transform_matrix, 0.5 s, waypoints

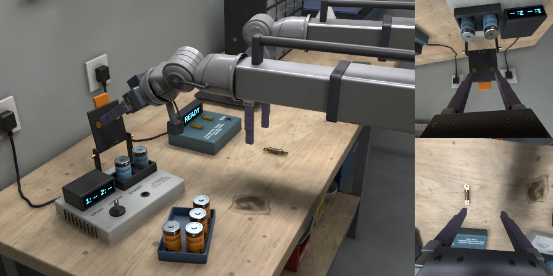R 672 -64 87, 0 0 -100, 0 100 0, 80. L 886 172 188, 81 -13 -57, 16 99 0, 52. Camera 286 840 597, 44 -76 -47, -87 -49 -3
right matrix: -1.000 0.000 -0.001 0.672 0.000 1.000 -0.001 -0.064 0.001 -0.001 -1.000 0.087; gripper: 0.080
left matrix: -0.566 0.165 0.808 0.886 0.094 0.986 -0.135 0.172 -0.819 0.000 -0.574 0.188; gripper: 0.052

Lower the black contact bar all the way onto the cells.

left matrix: -0.466 0.164 0.870 0.929 0.079 0.986 -0.144 0.164 -0.881 0.001 -0.473 0.212
